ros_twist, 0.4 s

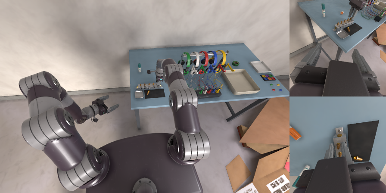R 624 -244 55, 8 0 -100, -100 5 -8, 23. L 444 137 149, 56 -69 -45, -79 -62 -3, 94. Camera 12 -12 837, 53 -10 -84, -18 -98 0

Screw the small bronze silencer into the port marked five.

right_twist: {linear: {x: 0.004, y: 0.002, z: -0.004}, angular: {x: -0.15, y: -0.03, z: 1.86}}
right_gripper: {position: 0.023}
left_twist: {linear: {x: 0.000, y: 0.000, z: 0.000}, angular: {x: 0.00, y: 0.00, z: 0.00}}
left_gripper: {position: 0.094}
